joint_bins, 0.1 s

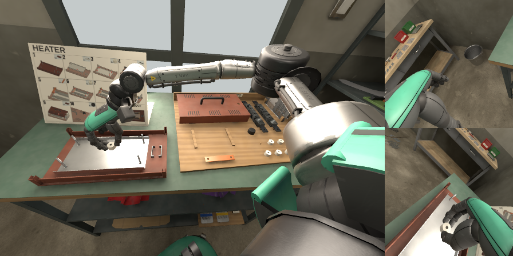R joints 107 44 -101 108 -79 46 169, 478 -23 102, -1 0 -100, 33 94 0, 14, tips 15 32 124, 24 62 125, 6 60 125, -10 42 56, -22 42 51. L joints 88 112 -70 137 68 -75 62, 378 424 166, -1 1 -100, -85 -52 1, 96, tips 15 12 123, 21 -106 124, 4 -106 125, -13 -107 122, -28 -104 102. Torso joints 215. Base. Head -35 37. Camera 140 -50 447, 55 -46 -70, -57 -82 9

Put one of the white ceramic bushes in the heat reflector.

124 107 132 107 132 130 123 1 128 128 128 128 128 128 128 128 128 128 128 128 128 128 128 128 128 128 128 128 128 128 255 128 128 128 128 128 128 128 128 128 128 128 128 128 128 128 128 128 128 128 128 128
